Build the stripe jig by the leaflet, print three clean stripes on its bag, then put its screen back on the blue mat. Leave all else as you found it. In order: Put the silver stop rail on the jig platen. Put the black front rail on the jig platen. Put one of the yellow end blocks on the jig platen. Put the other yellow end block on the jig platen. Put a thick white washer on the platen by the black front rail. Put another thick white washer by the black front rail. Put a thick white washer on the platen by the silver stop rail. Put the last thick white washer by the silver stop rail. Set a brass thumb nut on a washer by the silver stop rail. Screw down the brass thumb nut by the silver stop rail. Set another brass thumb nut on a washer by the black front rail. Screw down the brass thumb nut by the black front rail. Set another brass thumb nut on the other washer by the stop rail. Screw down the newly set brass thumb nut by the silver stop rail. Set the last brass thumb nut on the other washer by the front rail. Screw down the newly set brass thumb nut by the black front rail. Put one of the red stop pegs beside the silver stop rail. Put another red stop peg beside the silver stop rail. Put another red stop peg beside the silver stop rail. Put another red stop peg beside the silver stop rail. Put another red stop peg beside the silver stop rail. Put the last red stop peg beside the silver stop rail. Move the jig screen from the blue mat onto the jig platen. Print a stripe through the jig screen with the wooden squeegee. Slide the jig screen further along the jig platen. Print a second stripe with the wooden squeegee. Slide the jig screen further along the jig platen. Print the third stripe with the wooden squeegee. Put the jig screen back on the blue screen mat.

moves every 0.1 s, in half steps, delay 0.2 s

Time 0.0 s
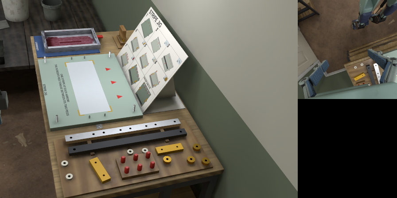C539 R416682412501600501478500598138e375558466

hold
B503497502
B512491508
B523483515
B532476521
B537473524
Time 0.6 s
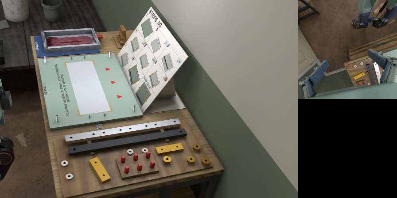C539 R420682412501600501477500597138e377558466

B536474524
B531477520
B521484514
B509493506
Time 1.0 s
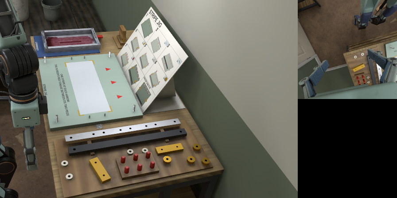C539 R443682410501600501470499595138e395558462

hold
hold
hold
hold
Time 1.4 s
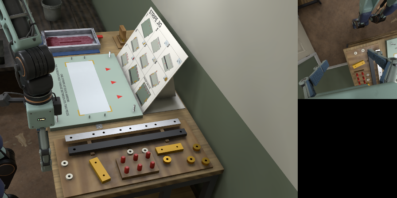C539 R449682410500600501468500595138e402558460

hold
R507504510500500500460
R519510524500500500460
R534518544500500500460
R548526562500500500460
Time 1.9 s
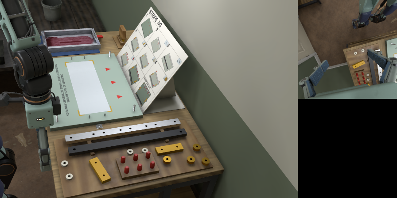C539 R449682411501600501468499595136e402558461

R561532580500500500460
R572536589500500500460
R574538595500500500460
R574538595500500500472
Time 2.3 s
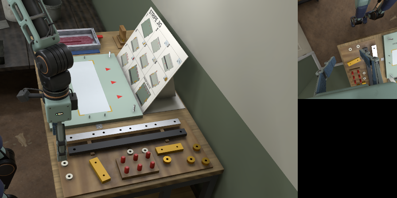C539 R459687424500600501468499595085e407560464

R573538593
R574538595
R573538593
R573538596
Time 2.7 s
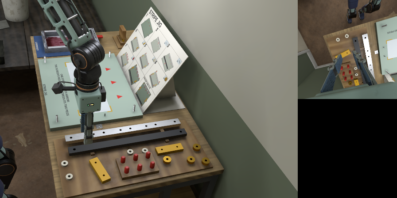C539 R475696444499600500468499595042e419566472

R573538596499498499500
R570538590
R564538580
R552540567
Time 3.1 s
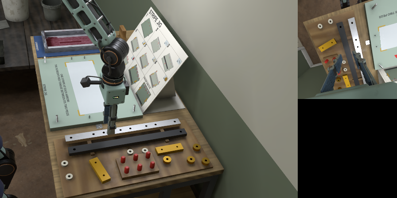C539 R491704465499600500468500595042e429575481

R536544546
R521548527e526538517
R509540510e516526509
R503526500e510514502
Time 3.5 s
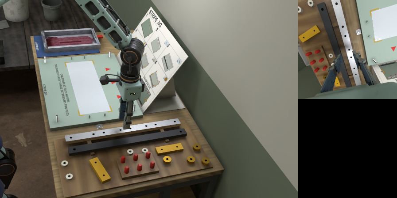C539 R502713480499600499468500595042e438586489

R501512499
hold
hold
hold
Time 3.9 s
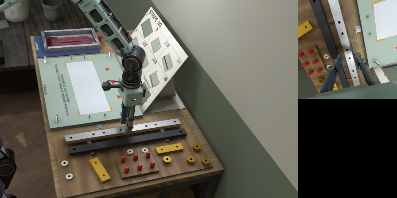C539 R504720482499600500468500595042e441590490

hold
R497500500
R497504503503500500500
R497508505
R498510504
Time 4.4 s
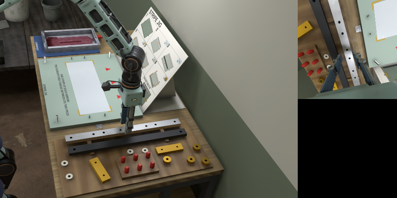C539 R503720482500600500468500595042e441590490

R498510504
R500510500
R500510500
R500508500
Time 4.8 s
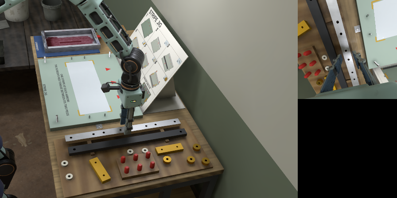C539 R503722483499600501468499595042e441591490

R500508500
R500510500
R500510500
R500508500
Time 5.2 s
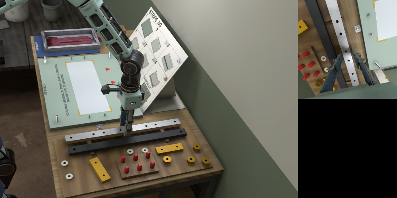C539 R503724482500600501468499595042e442592490

hold
hold
R500500500500500500460
R500500500500500500460
R500500500500500500460
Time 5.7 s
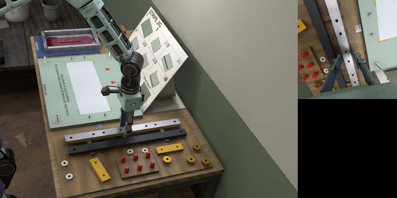C539 R503725482499600501468499595042e443593490

R500500500500500500464
hold
hold
hold
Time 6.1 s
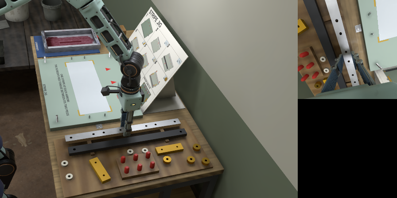C539 R503725482500600501468499595029e443593490

hold
R500488500
R500470500
R497444503500502500500
R491426508500508500500
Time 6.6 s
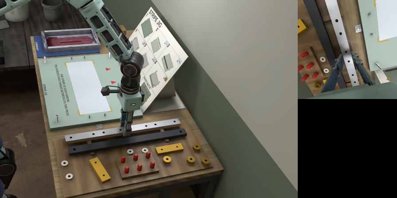C539 R503725482499600501468499595029e442593490

R480434523500518500500
R468452537500528500500
R456474547500534500500
R453486553499536499500
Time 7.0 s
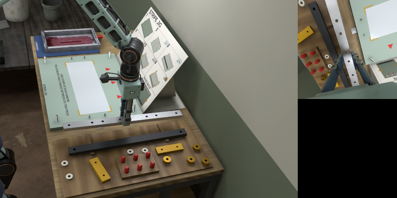C539 R501712485500600501474499597029e436584491

R452494554500538500500
R453496553499538501500
R457496554499538501500
R461496559500538500500
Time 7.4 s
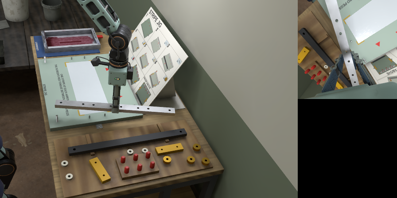C539 R491709496501600501503499600029e428578500

R468496561500538500500
R475496560500538500500
R485498564501536501500
R493498568501536501500
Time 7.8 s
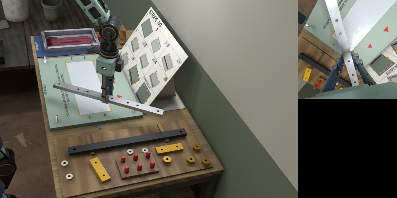C539 R483708508501600500532500595029e421576509

R505498571500538500500e484526554
R514498576499538499500e486532556
R524500581499538499500
R530500581501538499500
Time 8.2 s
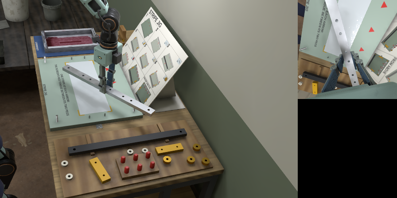C539 R481709523499600500559500581029e417579519

R530500581501538499500
R531500582501538499500
R530500581501536499500
R530500575501534499500
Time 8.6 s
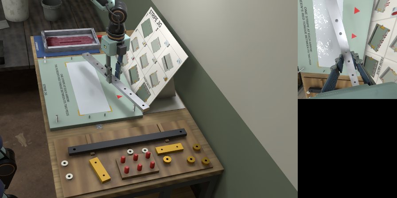C539 R487709541499600500580501560029e417589530

R522508558501528499500
R516518539501520499500
R509520519
R503516506501502499500
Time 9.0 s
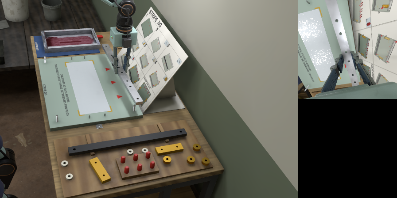C539 R492710557499600500593501537029e419600536

R500508500
hold
hold
hold
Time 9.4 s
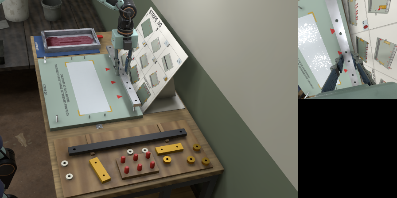C539 R494715559499600501594500533029e420603538

R500496500
R500496500500502500500
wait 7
R500498500
R499500501
R496502504501500499500
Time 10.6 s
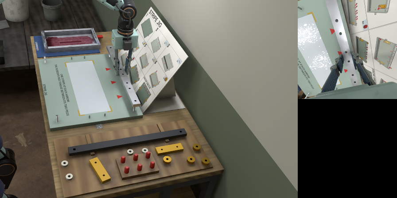C539 R494714559499600501595501532029e420603538

R496504504
R499506501
R500506500
R500504500
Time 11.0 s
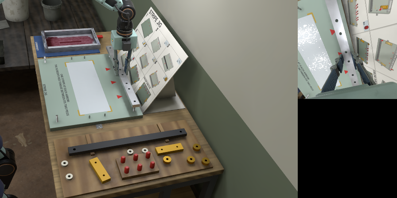C539 R493716560500600501595500532029e420603538

R500502500
R500502500
R500504500
R500506500
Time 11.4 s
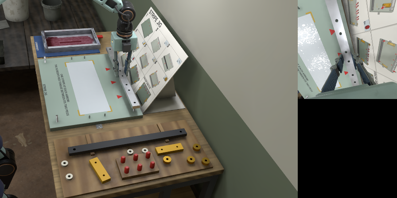C539 R493717560500600501595500532029e420604538

R499506499
R500506500
R500506500
R500508500
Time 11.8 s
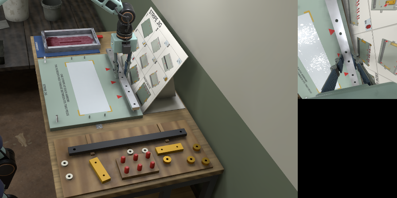C539 R493719560500600501595500532029e420605538

R500508500
R500508500
R499506499
R499506499
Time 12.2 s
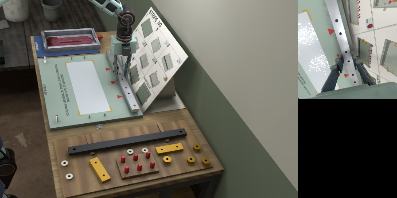C539 R493722560500600501595500532029e421607539

R500508500
R500508500
R500504500
R500502500
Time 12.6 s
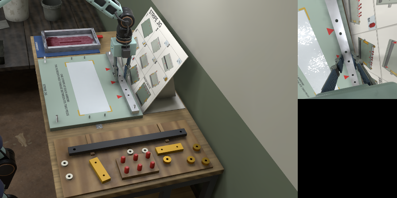C539 R493724560500600501595500532029e422608539

hold
hold
R500502500500500500511
hold
hold
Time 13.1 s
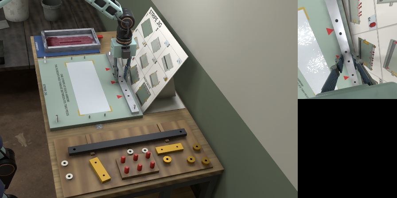C539 R493725560500600501595500532029e422609539

R497502500
R497496500
R500484500
R501466499500498500500
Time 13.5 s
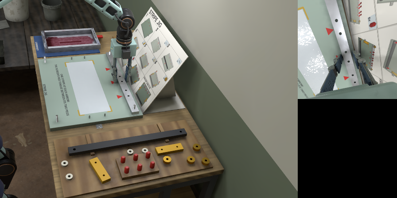C539 R493725560500600501595500532040e422609539

R500446494500496500500
R504438483500492500500
R509450465499484501500
R515468441499472501500e507470475
